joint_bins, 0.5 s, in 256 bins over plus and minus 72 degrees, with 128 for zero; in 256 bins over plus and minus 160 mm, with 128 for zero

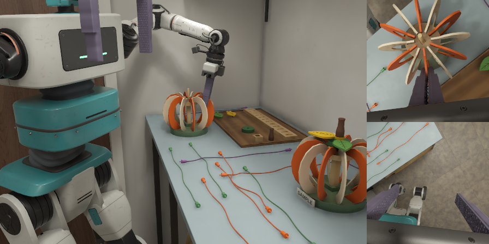R joints 152 34 -123 93 -42 97 -133, 397 -192 404, 0 0 -100, 0 -100 0, 128. L joints 48 111 -60 114 -78 86 -165, 225 518 123, -20 -4 -98, -17 98 0, 3. Torso joints 357. Base. Camera 770 -661 459, -46 84 -30, 88 47 -2

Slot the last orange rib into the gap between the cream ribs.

128 128 128 128 128 128 128 255 128 128 128 128 128 128 128 40 128 128 128 128
